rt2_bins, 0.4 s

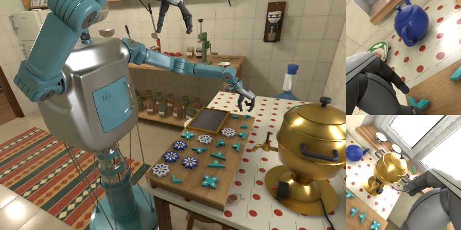R 402 78 603, 0 0 -100, 100 0 0, 96, tips 15 -12 123, 21 106 124, 4 106 125. L 616 476 127, 0 0 -100, -98 -18 0, 16, tips 15 -23 125, 15 -65 126, 6 -43 74. Base. Camera 750 -607 694, -42 77 -48, 89 45 -8

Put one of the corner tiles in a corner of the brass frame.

0 128 128 128 128 128 128 0 128 128 128 128 128 128 128 128 128 128 128 120 128 128 128 238 128 118 127 129 132 128 128 128 128 128 128 128
